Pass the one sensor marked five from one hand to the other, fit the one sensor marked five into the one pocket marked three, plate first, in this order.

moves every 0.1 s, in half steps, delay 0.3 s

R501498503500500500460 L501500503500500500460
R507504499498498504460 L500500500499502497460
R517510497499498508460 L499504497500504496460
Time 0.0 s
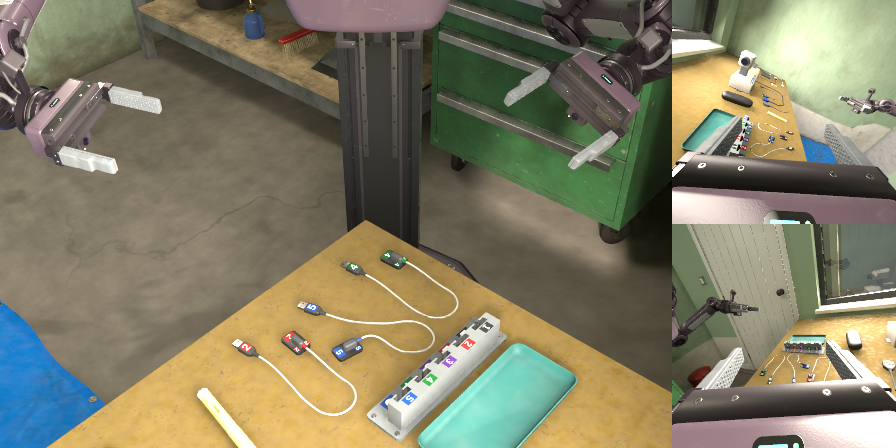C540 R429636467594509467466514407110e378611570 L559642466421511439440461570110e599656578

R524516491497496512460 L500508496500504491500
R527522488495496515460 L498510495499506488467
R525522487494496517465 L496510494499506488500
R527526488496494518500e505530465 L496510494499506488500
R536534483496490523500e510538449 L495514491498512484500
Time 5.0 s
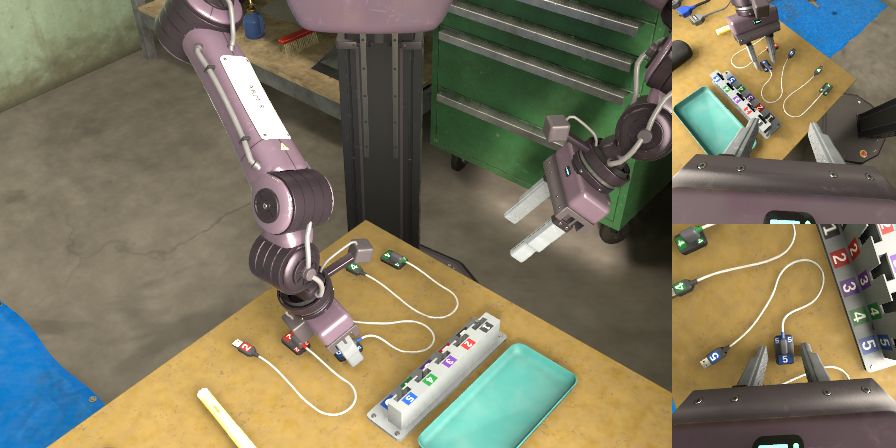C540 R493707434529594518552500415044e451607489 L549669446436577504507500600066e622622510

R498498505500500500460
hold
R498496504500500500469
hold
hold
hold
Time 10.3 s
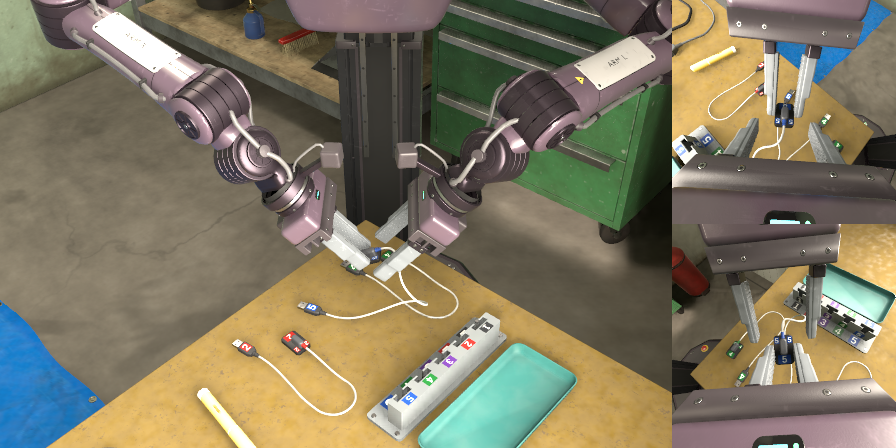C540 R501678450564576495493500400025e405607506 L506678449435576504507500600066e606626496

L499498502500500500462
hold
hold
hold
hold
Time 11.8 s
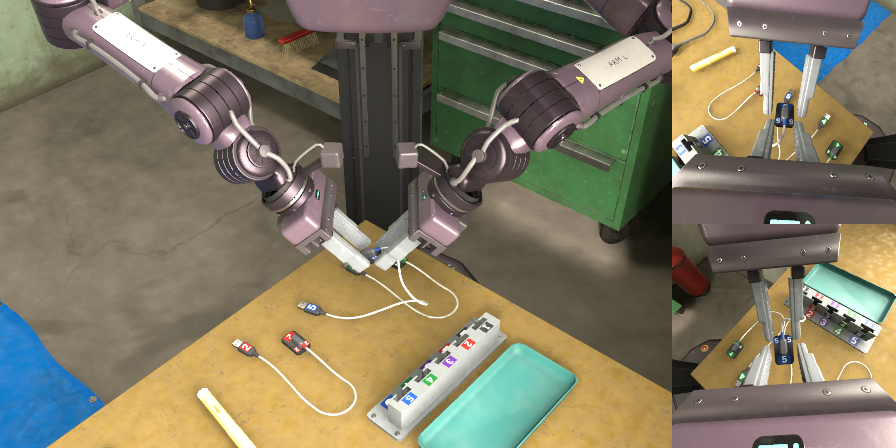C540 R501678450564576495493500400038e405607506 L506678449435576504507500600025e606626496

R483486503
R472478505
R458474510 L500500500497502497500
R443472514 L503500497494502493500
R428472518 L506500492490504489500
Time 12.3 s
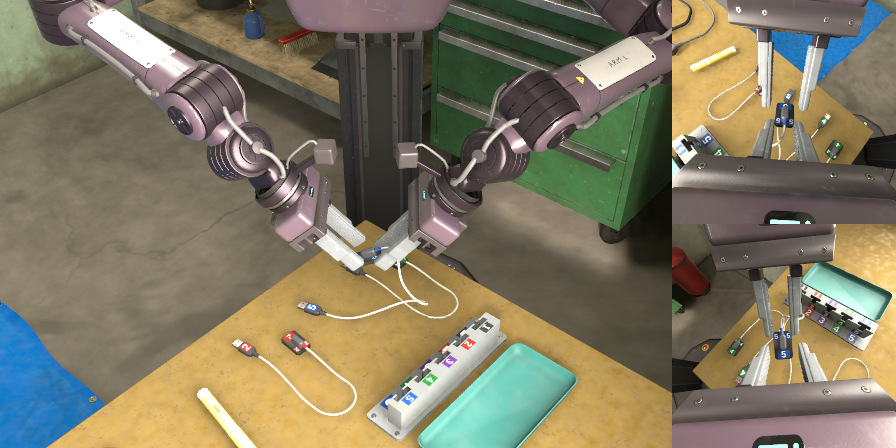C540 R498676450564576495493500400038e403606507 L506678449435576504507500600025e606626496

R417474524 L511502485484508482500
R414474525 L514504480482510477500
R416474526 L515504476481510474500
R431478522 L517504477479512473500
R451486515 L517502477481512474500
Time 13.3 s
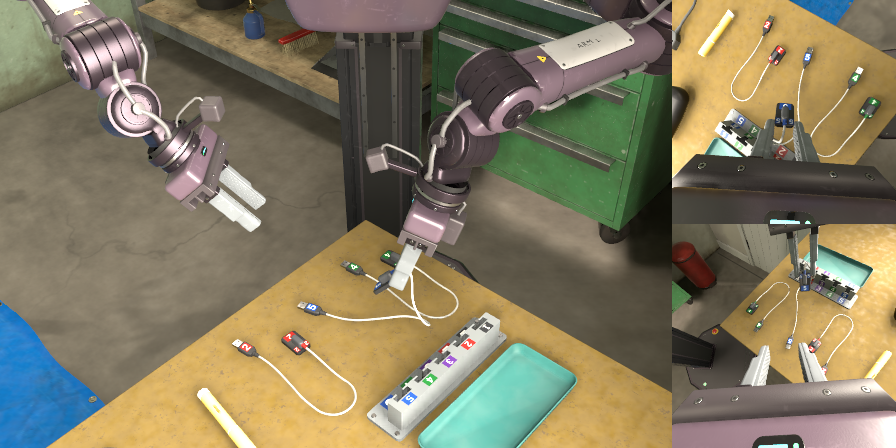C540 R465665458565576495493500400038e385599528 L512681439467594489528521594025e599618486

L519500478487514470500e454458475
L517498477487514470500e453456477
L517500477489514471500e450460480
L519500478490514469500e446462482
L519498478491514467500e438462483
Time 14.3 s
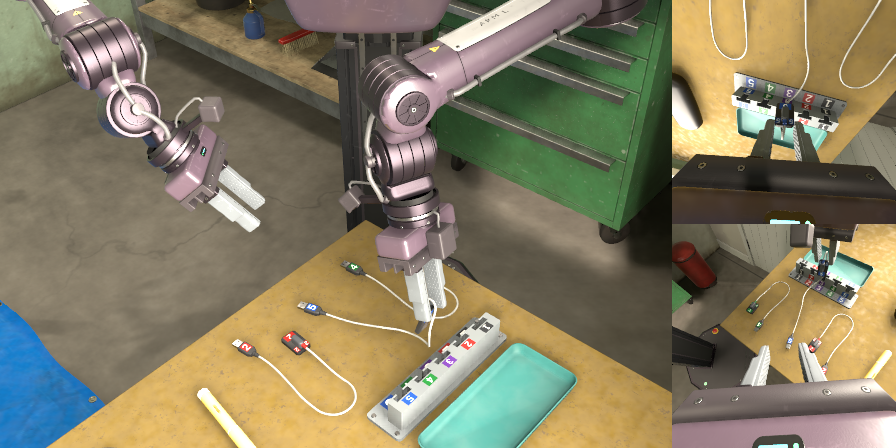C540 R465665458564576496493500400038e385599528 L522682425517594470562513577025e574594475

L511510490498506484500e458502501
L508516497498504490500e471504502
L503512499e481502503
L502506501e488500501
Le493500501
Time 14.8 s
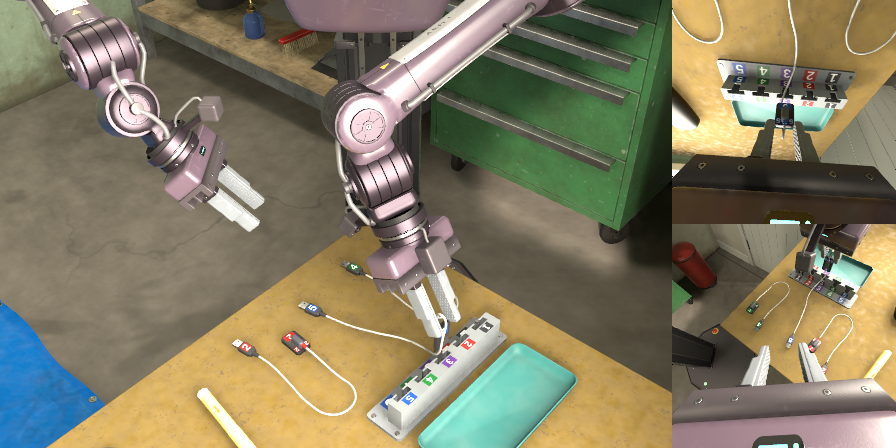C540 R465665458564576496493500400038e385599528 L525684420535587466570499571025e559589474

hold
hold
hold
hold
R504498502
R505498502 L505498502
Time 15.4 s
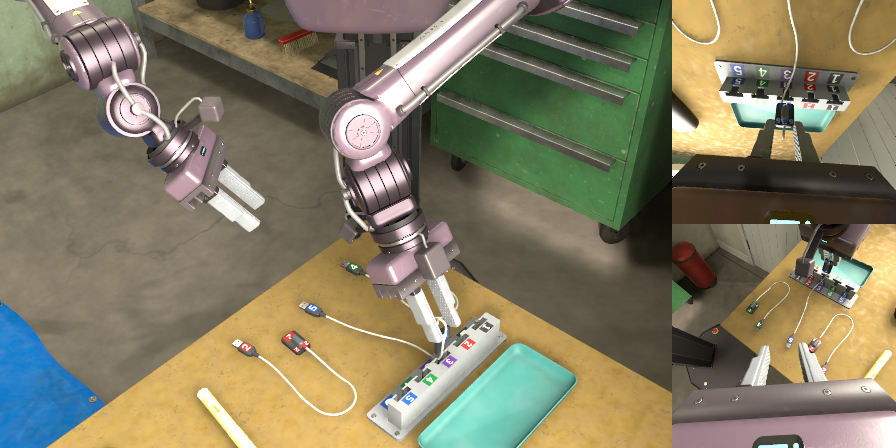C540 R465665458564576495493500400038e385599528 L525685420536587465570500571025e557589475

hold
R504498502
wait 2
L501498503498496504500
L502498505495490506500
L502498505491484509500
L501498507488478512500
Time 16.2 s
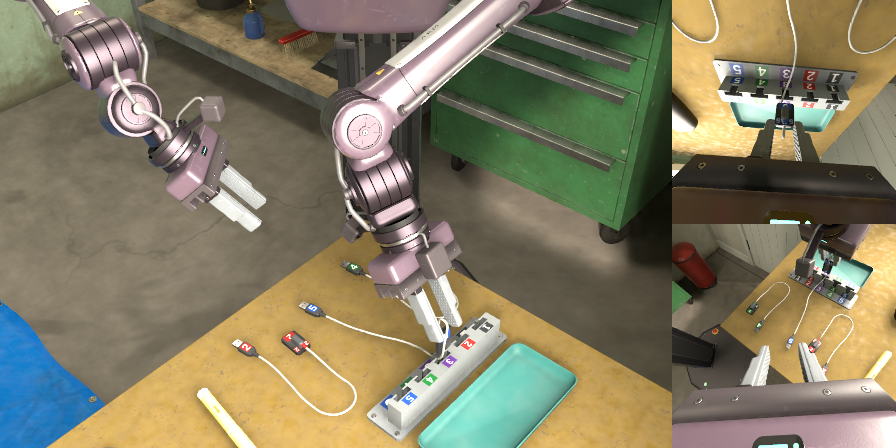C540 R466665458564576496493500400038e385599528 L526685420536587465570499571025e557589475

L500498509485474513500
L500498509484472515500
L501496507486472516500e503498499
L501496507486472516500e497488501
L500496509486472516500
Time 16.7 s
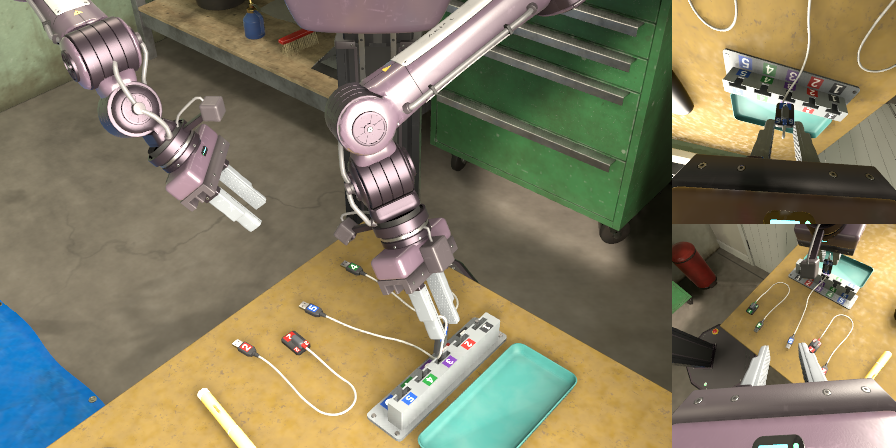C540 R466665458564576496493500400038e385599528 L525685421534587463557513582025e560589474

L500496509486472516500
L501496507486470516500
L501498507486472516500
L500498509486472516500
L500496509486472516500e506500501
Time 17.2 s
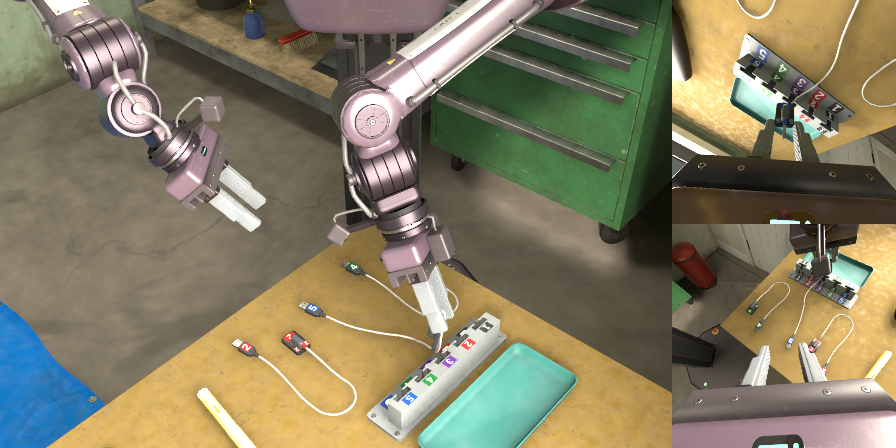C540 R466665458565576495493500400038e385599528 L525684423531586461529531591025e562588474

L500496509488472517500e497488501
L501496507488474517500e502492501
L499498506490482513500
L503500503492494507500
L506500501497510501500
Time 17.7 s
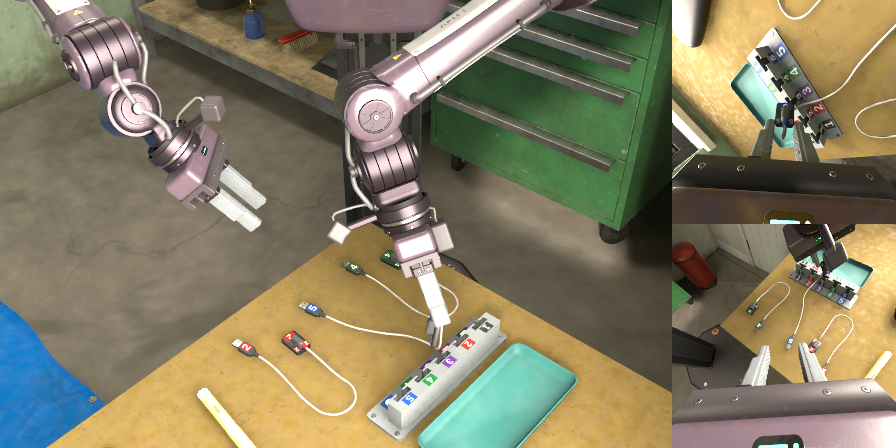C540 R466665458564576496493500400038e385599528 L525684425529586458498544590025e564587474

L507502499500524496500
L505504498500530491500
L507504499500532489500e517502501
L505502498500534489500
L508502497500534489500
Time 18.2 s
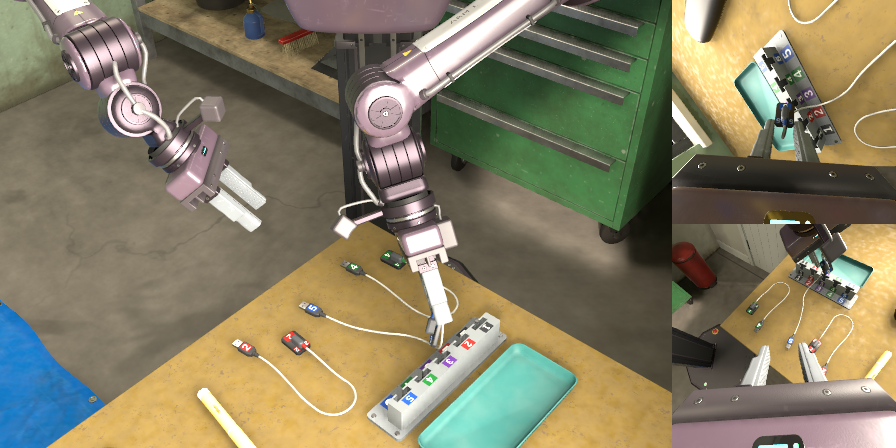C540 R466665458564576496493500400038e385599528 L525684425525585453496549587025e568586475

L508502497499534487500
L505502498499532487500
L507504499499532487500
L507502499499532487500e519506502
L506502496499530488500
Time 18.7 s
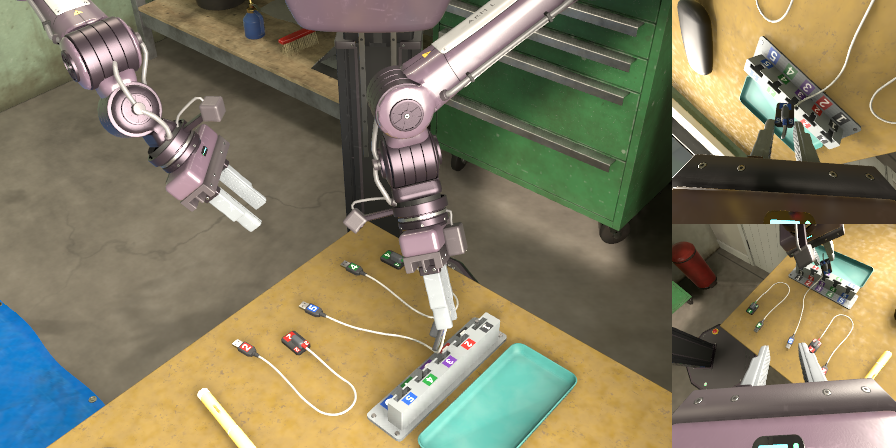C540 R466665458564576496493500400038e385599528 L526685424518583447530547583025e573585475

L506502496499528488500e514504502
L504500500498522490500
L504500500498514495500
L502500501499506497500
hold
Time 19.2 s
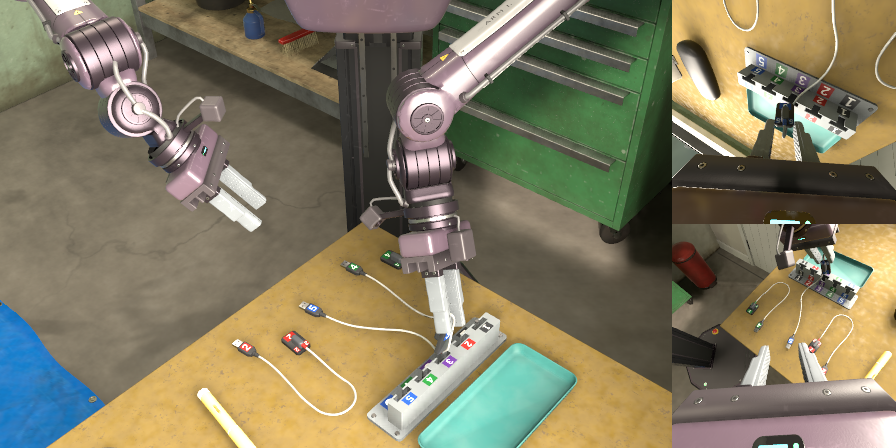C540 R466665458564576495493500400038e385599528 L527687422512580441559542569025e577584476

hold
hold
L504498502501494503500
L504498502502488505500
L504496502504478506500
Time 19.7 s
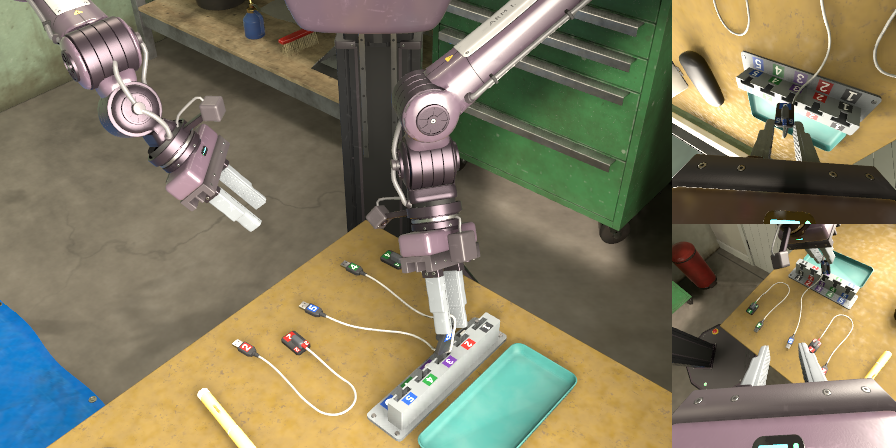C540 R466665458564576495493500400038e385599528 L528687422510579440564541565025e578584476

L504494502505470509500
L502494501504466511500
L504496502505464509500
L504494502503464508500
L504494502503464508500
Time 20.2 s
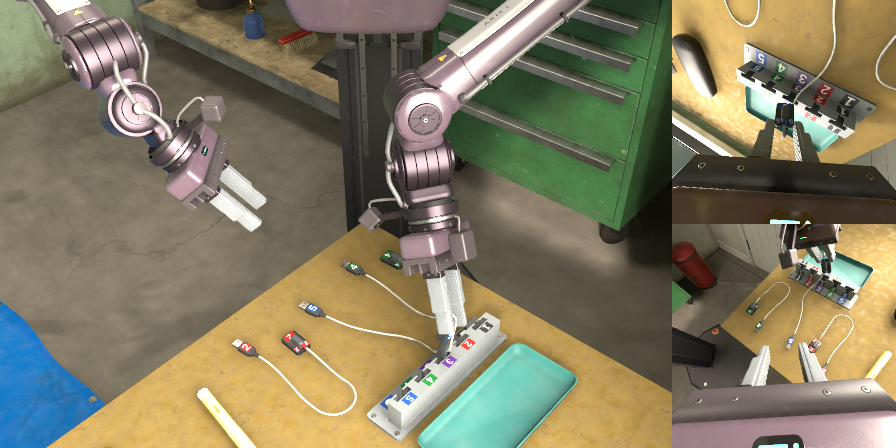C540 R466665458564576495493500400038e385599528 L528686422515582445551542575025e576585476

L503494503501462507500
L504494502501462507500
L504494502501464507500e466498498
L505494502500464504500
L505490498498466505500e465494500
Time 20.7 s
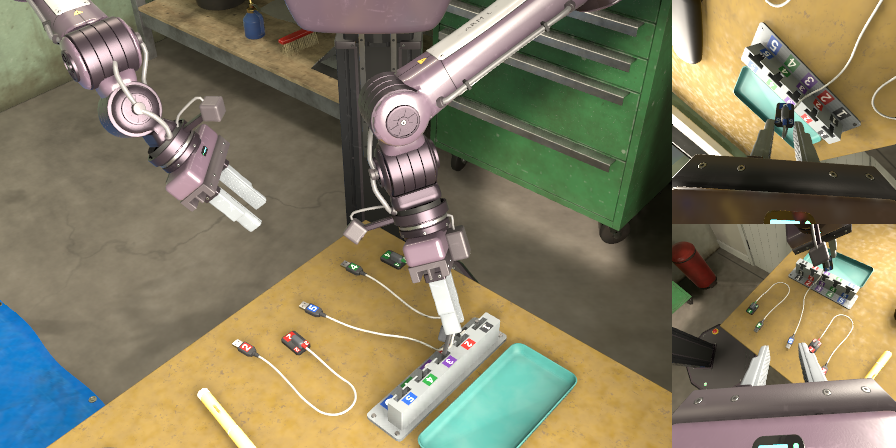C540 R466665458564576496493500400038e385599528 L529685422527585455517542589025e570589475

L511490496498470505500e475488502
L516486490496478505500e487492501
L519484487493482506500
L520484485493484506500
L518484484495486506500
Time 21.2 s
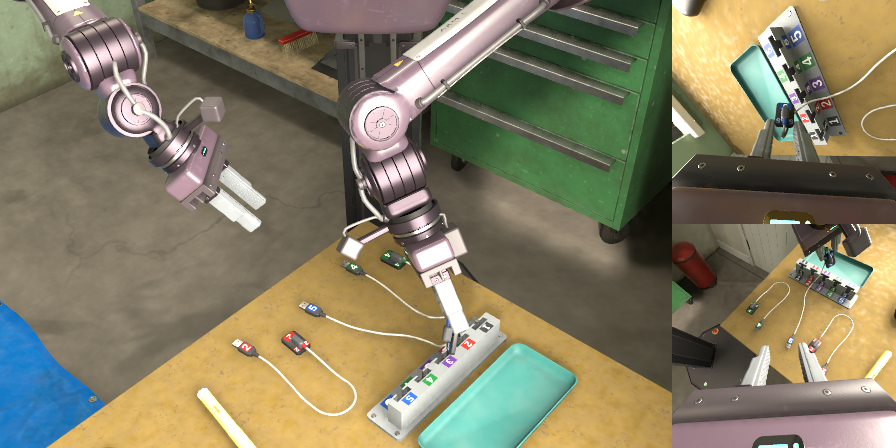C540 R465665458564576496493500400038e385599528 L530683421535587465485543589025e563587474

L514488489496490505500
L510492493497494503500
L507494499
hold
hold
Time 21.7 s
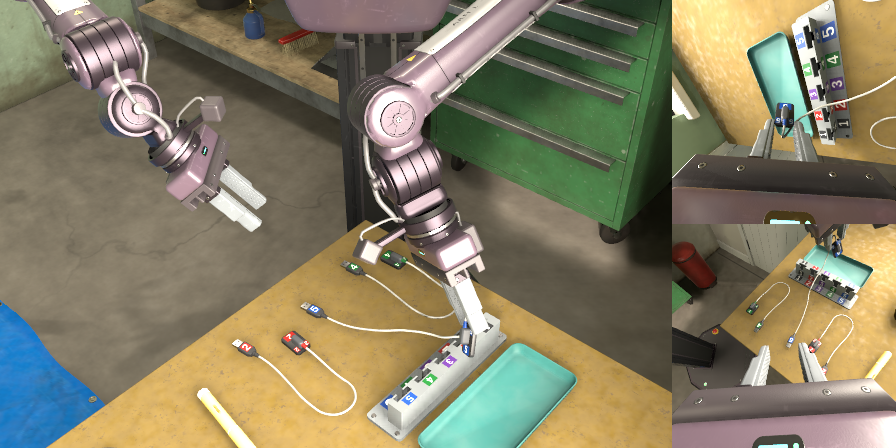C540 R466665458564576496493500400038e385599528 L534680417536587466470546584025e565586475

hold
L502500501
hold
hold
hold
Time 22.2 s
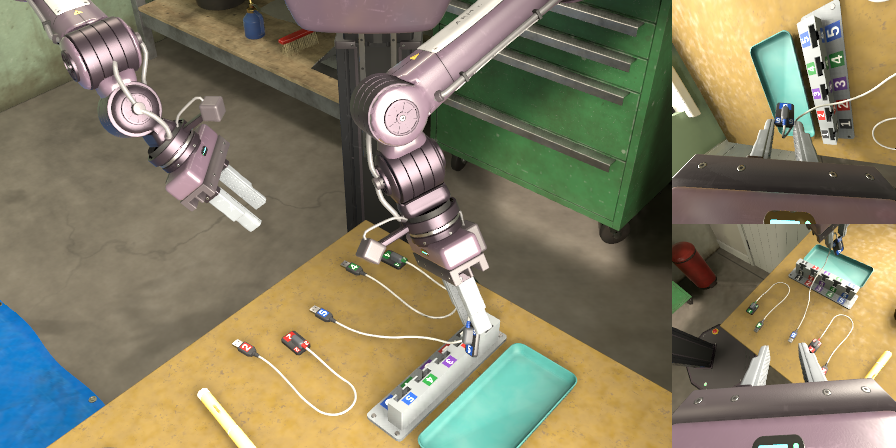C540 R466665458564576495493500400038e385599528 L535679417536587465469546583025e566585475

L500500504500504500500
L497500507501512498500
L493502510502522496500
L492506514502528495500
L491508516503532493500
L489508515503534493500
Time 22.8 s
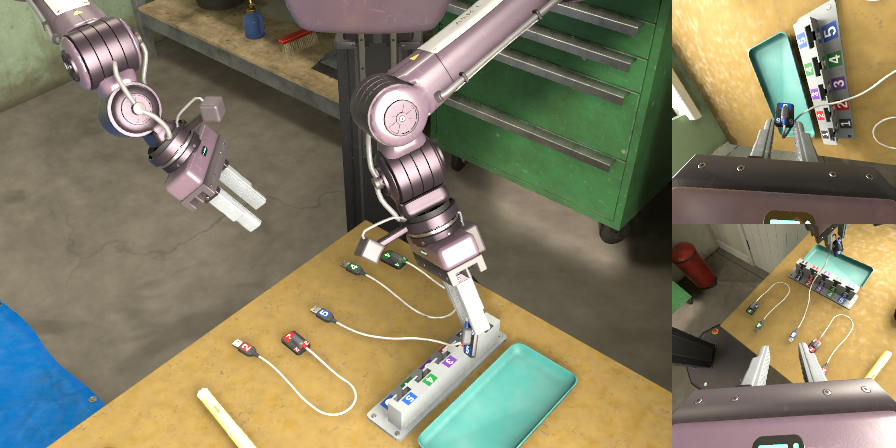C540 R466665458564576496493500400038e385599528 L534680417535587464473546585025e566585475

L489506515503534493500
L489506515501534492500
L490508513501534492500
L491508511500534491500
L494508508500534491500
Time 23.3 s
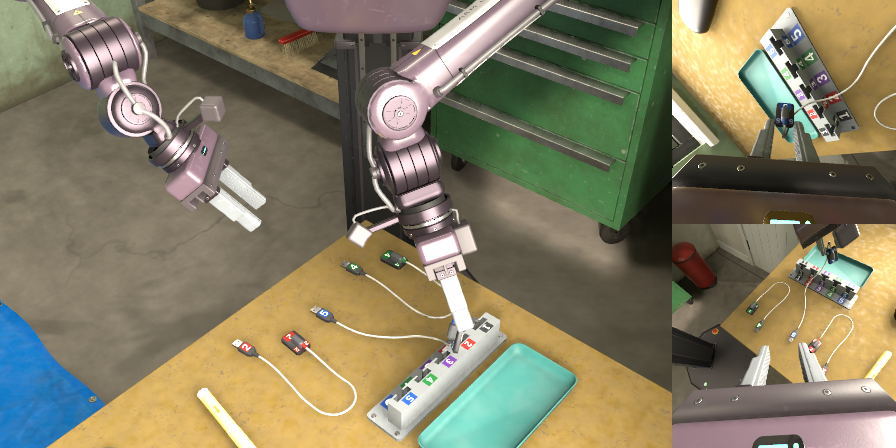C540 R466665458564576496493500400038e385599528 L531682420529585457503544590025e568583475

L498510505500534489500
L499510502500534489500e518514499
L500510500498534490500e527522499
L503512499498532490500e524520500
L501510498498528490500e515514500
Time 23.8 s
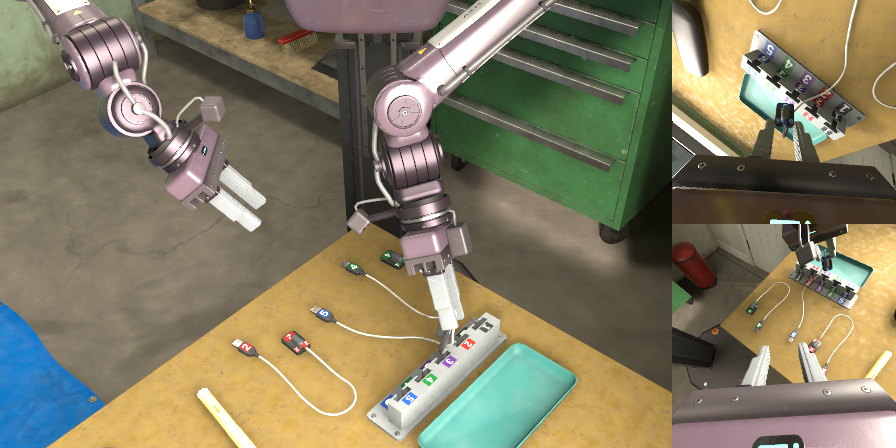C540 R466665458564576496493500400038e385599528 L528685423521583449537542583025e570582476

L499506502497522492500e511508500
L501504503498514495500
L501502503499506497500
hold
hold
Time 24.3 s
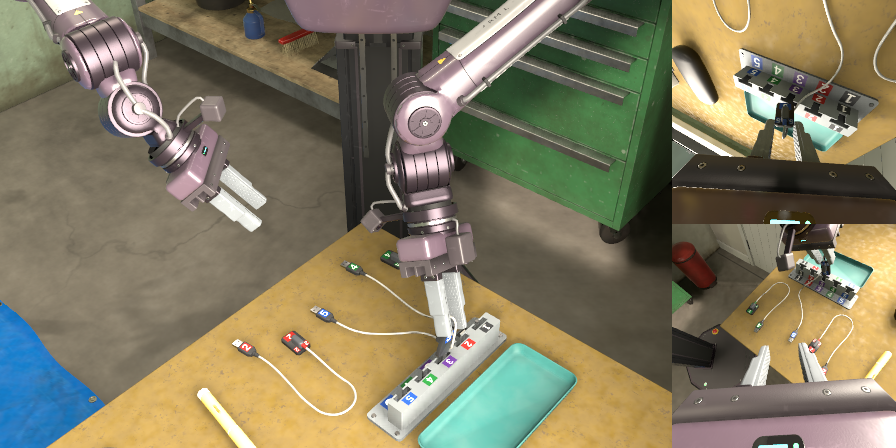C540 R466665458564576495493500400038e385599528 L528687422514581442562538568025e576585476

hold
L502498501503500497500
L501500498508502493500
L499502497511502490500
L498504499514500489500
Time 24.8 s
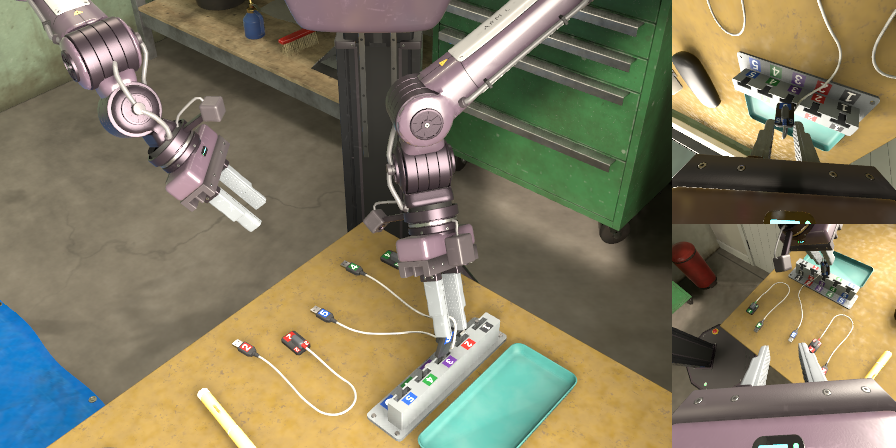C540 R466665458564576496493500400038e385599528 L528688422513580442565537567025e576585476

L496502498515500487500
L497500497514500484500
L499500497515500482500
L498502499516500483500
L498502499516498485500
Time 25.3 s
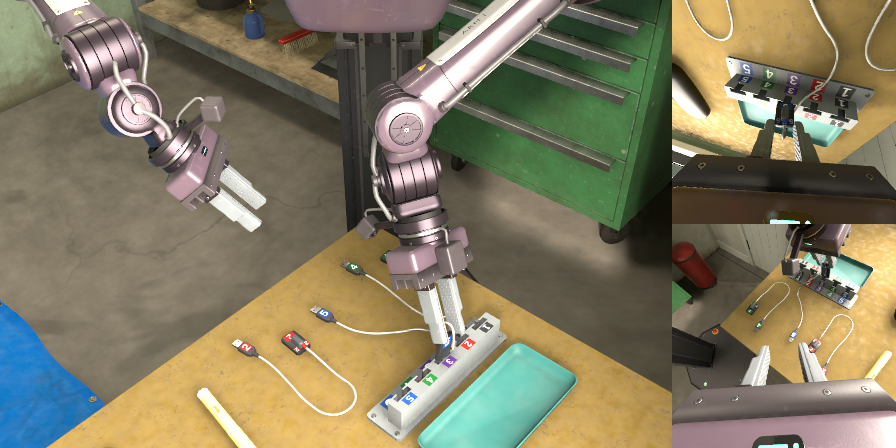C540 R466665458564576496493500400038e385599528 L527689421522585452569522570025e569586475

L498502499515498487500
L500502500510500492500
L502506501
L504508502501500498500
L504510502
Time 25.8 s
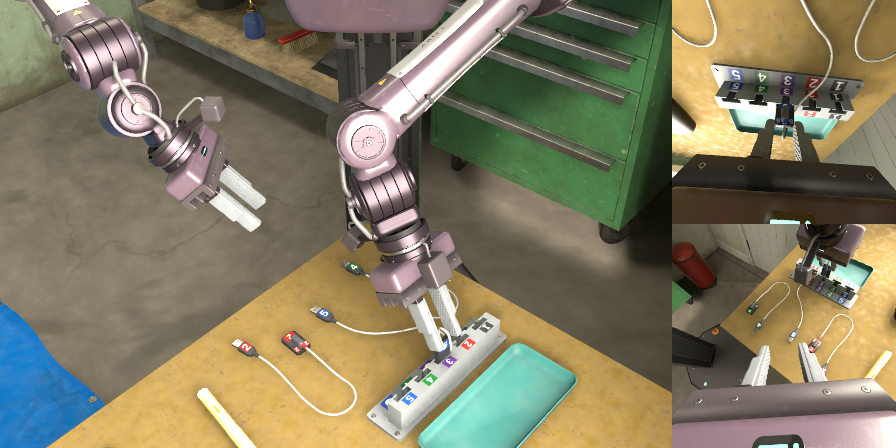C540 R465665458564576495493500400038e385599528 L525690420535587465570501572025e557589475

L501510503
L501510503
L501510503
L504508502
L504508502
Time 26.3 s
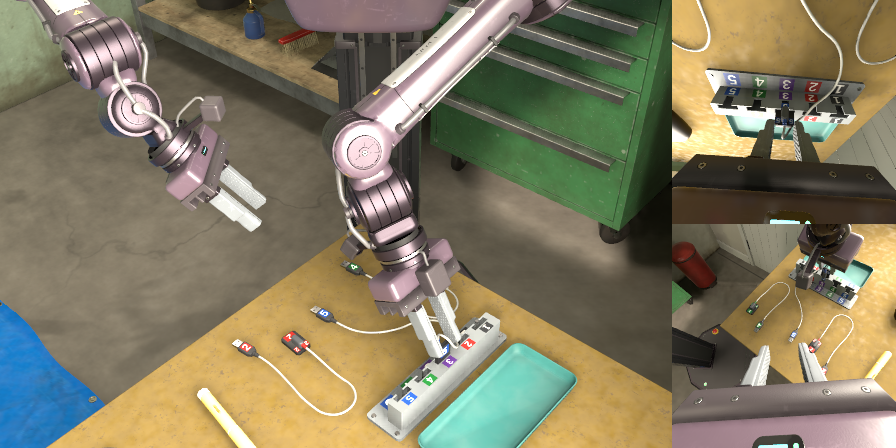C540 R466665458564576495493500400038e385599528 L525693420536587466570499572025e554591475

L502508501
L502506501
hold
hold
hold
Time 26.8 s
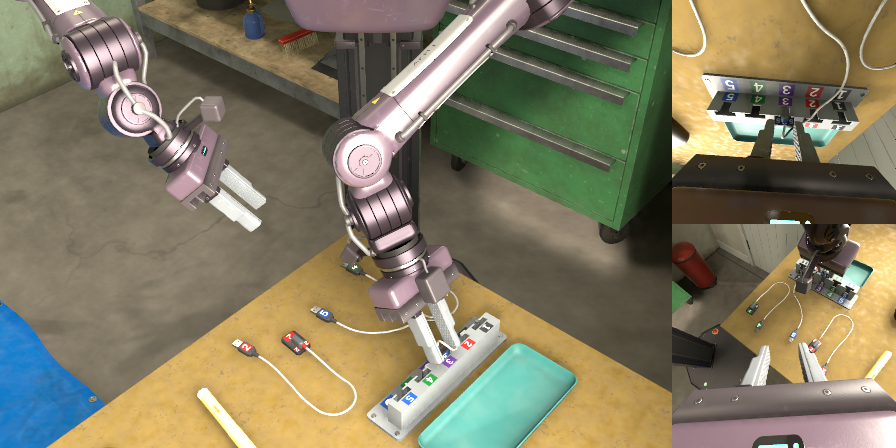C540 R466665458564576495493500400038e385599528 L525695420536587466570499572025e553593475

L503500503500500500514
hold
hold
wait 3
L501496503
L501490503
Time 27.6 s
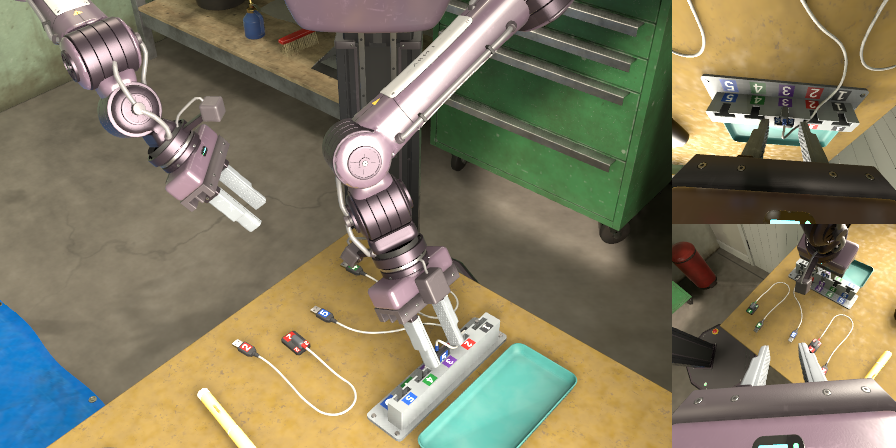C540 R466665458564576496493500400038e385599528 L526696420536587466570499572039e553593475

L500484504
L500474504
L497464507
L492454512
L489448515
L485446518e490464507
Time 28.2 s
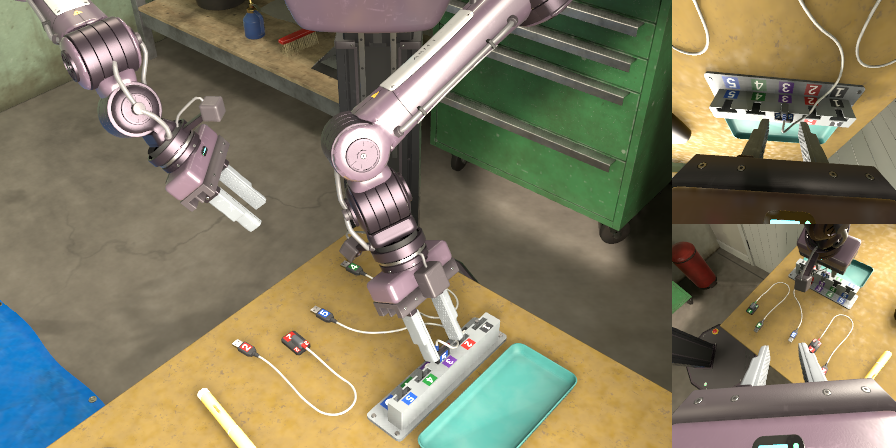C540 R466665458564576496493500400038e385599528 L525692420536587465570500572039e554591475

L482446520e482458510
L485458518e482460511
L492474512e485474509
L498488505
L501496503
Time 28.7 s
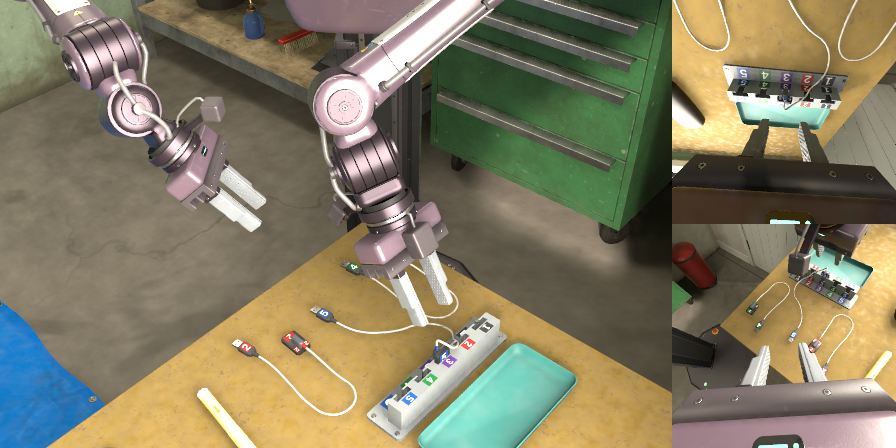C540 R466665458564576496493500400038e385599528 L521679424536587465570500571039e553581476

hold
hold
hold
hold
hold
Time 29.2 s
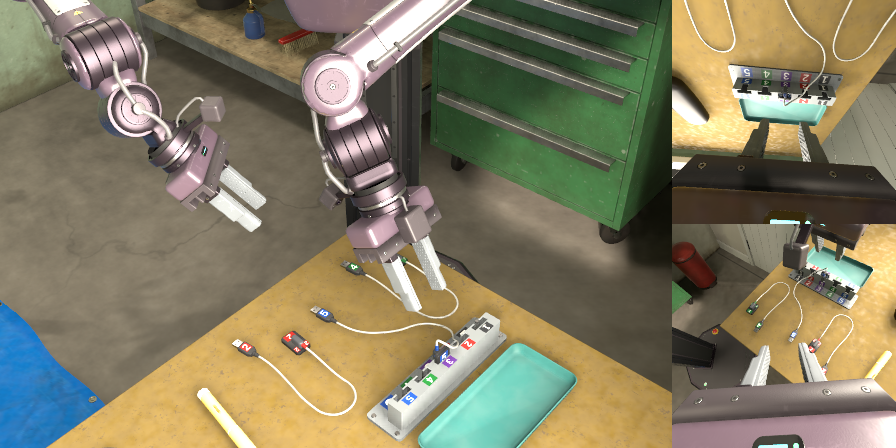C540 R466665458564576496493500400038e385599528 L520675425536587466570499572039e552577477

hold
hold
hold
hold
hold
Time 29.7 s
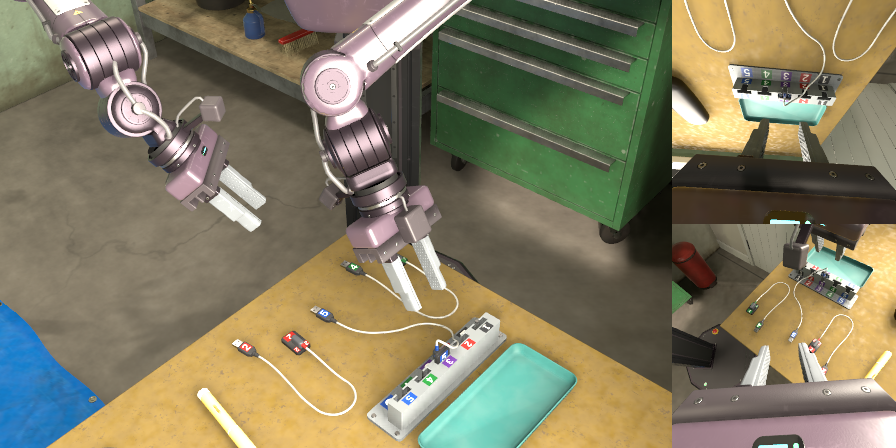C540 R466665458564576495493500400038e385599528 L520675425536587466570499572039e552577477

hold
hold
hold
hold
hold
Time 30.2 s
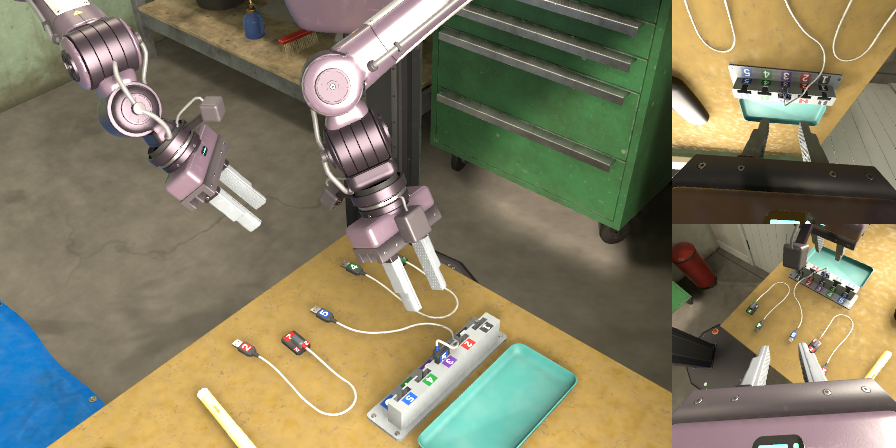C540 R466665458564576495493500400038e385599528 L520675425536587466570499572039e552577477

done
